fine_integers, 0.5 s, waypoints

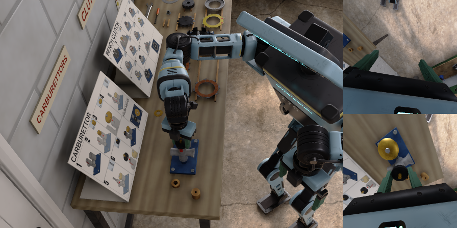R 522 -166 136, 1 -1 -100, -51 86 -1, 41. L 414 271 334, 0 0 -100, 0 100 0, 110. Base. Camera 877 547 1286, -27 -57 -77, -83 54 -11
52187,-16616,13568,-8325,30245,-132,4089,41421,27130,33401,1,31414,0,11000,0,0,0

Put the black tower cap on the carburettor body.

52105,-16613,13219,-254,31448,-22,3087,41469,27117,33432,3,31409,3,11000,-34,-8,-5
